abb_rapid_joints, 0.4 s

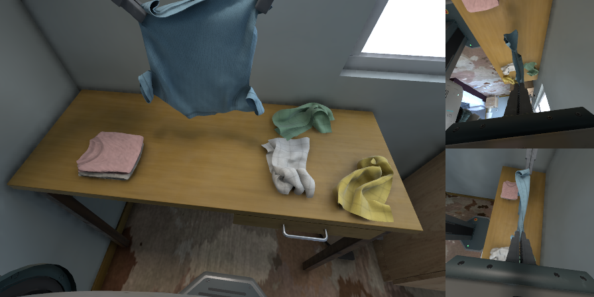R joints 123 26 -97 88 -49 77 -29, 594 -9 1254, 0 42 -91, 100 1 0, 3. L joints 101 57 -74 92 -49 84 -46, 594 237 1226, 1 -71 -71, 100 1 0, 3. Torso joints 697. Base. Head 7 53. Camera 130 11 1414, 60 7 -80, 12 -99 0
T_ROB_R: MoveAbsJ [122.9,25.9,-97.2,87.7,-49.4,76.6,-28.9], vmax, fine, tool0;
T_ROB_R: g_MoveTo 3.4;
T_ROB_L: MoveAbsJ [100.8,56.6,-74.4,92.0,-48.8,83.6,-46.1], vmax, fine, tool0;
T_ROB_L: g_MoveTo 2.5;
Set_torso [696.7];
Set_base [0.0,0.0,0.0];
Set_head [7.0,52.7];

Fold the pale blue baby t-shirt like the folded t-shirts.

T_ROB_R: g_MoveTo 6.0;
T_ROB_L: MoveAbsJ [100.8,56.6,-74.4,92.0,-48.8,83.7,-46.2], vmax, fine, tool0;
T_ROB_L: g_MoveTo 0.0;
Set_base [0.1,0.1,0.0];
Set_head [6.9,52.6];
